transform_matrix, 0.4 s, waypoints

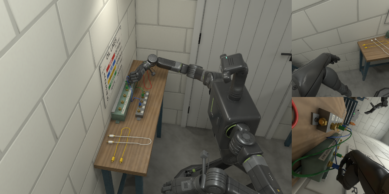R 534 -485 107, 95 2 -32, 0 100 5, 0, tips 17 38 105, 19 53 107, 7 45 63, -10 42 56, -22 42 51. L 345 404 256, 0 -35 -94, -100 0 0, 96, tips 15 12 123, 21 -106 124, 4 -106 125, -13 -107 122, -28 -104 102. Base. Camera 522 955 1296, -6 -73 -69, -100 8 0
right matrix: -0.321 -0.001 0.947 0.534 0.051 0.999 0.018 -0.485 -0.946 0.054 -0.321 0.107; gripper: 0.000; thumb: 0.017 0.038 0.105; index: 0.019 0.053 0.107; middle: 0.007 0.045 0.063; ring: -0.010 0.042 0.056; little: -0.022 0.042 0.051
left matrix: -0.003 -1.000 0.000 0.345 -0.938 0.003 -0.346 0.404 0.346 -0.001 -0.938 0.256; gripper: 0.096; thumb: 0.015 0.012 0.123; index: 0.021 -0.106 0.124; middle: 0.004 -0.106 0.125; ring: -0.013 -0.107 0.122; little: -0.028 -0.104 0.102
base: 0.000 0.000 0.000

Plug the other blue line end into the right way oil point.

right matrix: -0.338 -0.002 0.941 0.534 0.049 0.999 0.019 -0.486 -0.940 0.053 -0.337 0.102; thumb: 0.019 0.048 0.100; index: 0.021 0.041 0.101; little: -0.021 0.041 0.052
left matrix: -0.003 -1.000 0.000 0.347 -0.939 0.003 -0.345 0.402 0.345 -0.001 -0.939 0.257
